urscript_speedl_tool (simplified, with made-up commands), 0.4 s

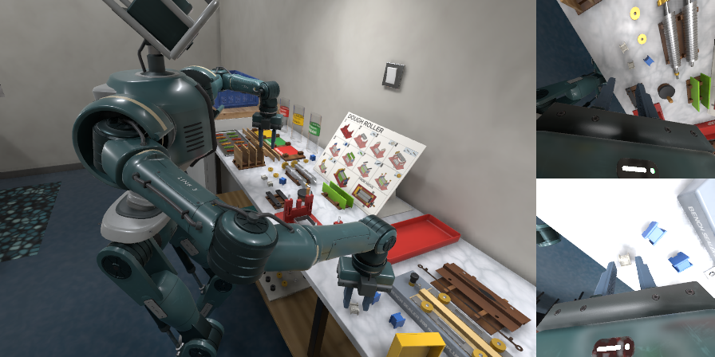R 231 568 452, 0 100 1, 99 0 -13, 33. L 14 420 1054, 1 100 0, 98 -1 -21, 36. Base. Camera 597, 2 48 88, 100 -4 0

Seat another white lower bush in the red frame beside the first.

right: speedl(in_tool([0.001, -0.001, 0.029, 0.00, 0.00, 0.00]), a=5)
right: rq_move(178)
left: speedl(in_tool([0.000, 0.000, 0.000, 0.00, 0.00, 0.00]), a=5)
left: rq_move(171)
set_base([0.000, 0.000, 0.000])
